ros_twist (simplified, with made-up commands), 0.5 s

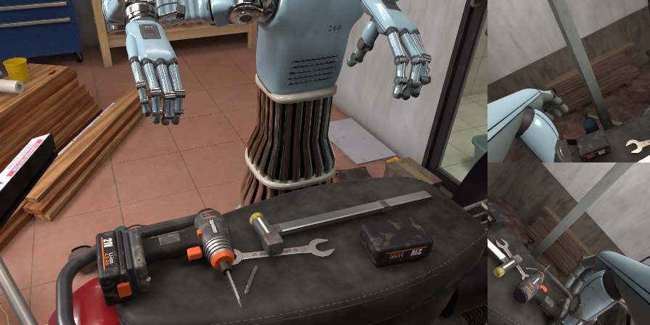R 396 -481 237, 0 -11 -99, 100 6 0, 86, tips 16 35 127, 25 138 127, 6 138 127, -11 139 122, -27 142 106. L 518 -106 287, -2 -24 -97, -100 1 2, 108, tips 16 -11 120, 25 -170 118, 7 -170 118, -11 -171 113, -28 -167 90. Camera 1140 -594 598, -78 29 -55, 35 94 0

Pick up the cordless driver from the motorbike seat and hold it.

right_twist: {linear: {x: 0.169, y: -0.031, z: -0.162}, angular: {x: -0.24, y: -0.02, z: 0.13}}
right_gripper: {position: 0.081}
right_thumb: {thumb_x: 0.000, thumb_y: 0.003, thumb_z: 0.000}
right_index: {index_x: 0.000, index_y: -0.002, index_z: 0.000}
right_middle: {middle_x: 0.000, middle_y: 0.000, middle_z: 0.000}
right_ring: {ring_x: 0.000, ring_y: 0.000, ring_z: 0.000}
right_little: {little_x: 0.000, little_y: 0.000, little_z: 0.000}
left_twist: {linear: {x: 0.051, y: -0.153, z: -0.094}, angular: {x: -0.70, y: 0.04, z: -0.02}}
left_gripper: {position: 0.108}
left_thumb: {thumb_x: 0.000, thumb_y: 0.000, thumb_z: 0.000}
left_index: {index_x: 0.000, index_y: 0.000, index_z: 0.000}
left_middle: {middle_x: 0.000, middle_y: 0.000, middle_z: 0.000}
left_ring: {ring_x: 0.000, ring_y: 0.000, ring_z: 0.000}
left_little: {little_x: 0.000, little_y: 0.000, little_z: 0.000}
